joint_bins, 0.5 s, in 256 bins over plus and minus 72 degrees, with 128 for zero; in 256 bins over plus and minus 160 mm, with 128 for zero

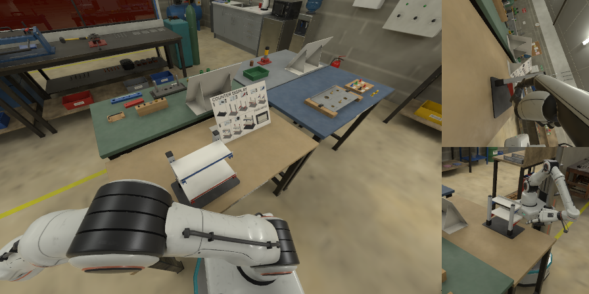R joints -81 39 89 -86 135 55, 251 383 133, -10 -67 -74, 87 -41 26, 0, tips 46 111 134, 40 156 172, 7 57 91, -14 53 84, -31 53 77. Torso joints 493. Base. Head -11 49. Camera 16 144 756, 64 -13 -76, -20 -98 0

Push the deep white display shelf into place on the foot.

125 131 121 124 136 122 0 128 128 128 128 128 128 128 128 128 128 128 128 128 128 128 128 128 128 128 128 128
